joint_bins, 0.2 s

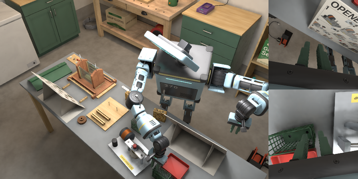R joints 113 2 -109 57 -96 70 80, 637 -29 82, 24 -9 -97, -36 -93 0, 24. L joints 148 72 -104 115 -72 102 38, 404 370 316, 0 0 -100, -10 -99 0, 17. Torso joints 431. Base. Camera 1284 86 1440, -66 -23 -72, -31 95 -3

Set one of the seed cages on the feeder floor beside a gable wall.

125 127 127 126 127 126 128 55 128 128 128 128 128 128 128 40 128 128 128 128
